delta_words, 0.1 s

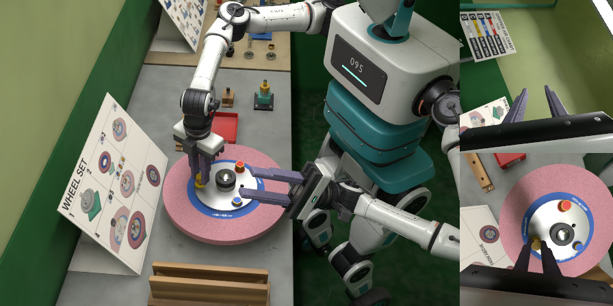R -75 964 853, 0 100 0, 80 0 -60, 24. L 47 740 638, -88 -43 -20, 38 -89 24, 45. Base. Camera 1102, 0 71 70, 100 -1 0

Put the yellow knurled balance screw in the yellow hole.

R down 3 tipaway 0 close 24 L right 0 B500500500
